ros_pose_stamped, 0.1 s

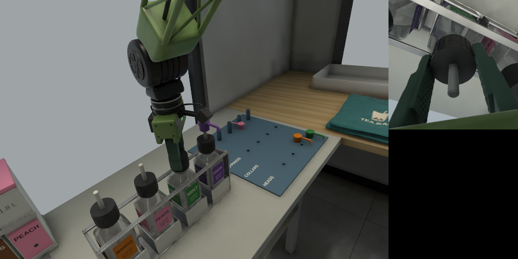R 829 228 171, 0 0 -100, -90 44 0, 45. Base. Camera 392 311 500, 84 -25 -49, -35 -93 -13
pose: {position: {x: 0.8294, y: 0.2284, z: 0.1706}, orientation: {x: 0.527, y: -0.850, z: 0.001, w: 0.003}}
gripper: {position: 0.0447}
base: {forward: 0.0000, left: 0.0000, turn_left: 0.000}

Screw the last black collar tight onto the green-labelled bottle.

pose: {position: {x: 0.8295, y: 0.2284, z: 0.1697}, orientation: {x: 0.360, y: -0.933, z: 0.000, w: 0.003}}
gripper: {position: 0.0371}
base: {forward: 0.0000, left: 0.0001, turn_left: 0.000}
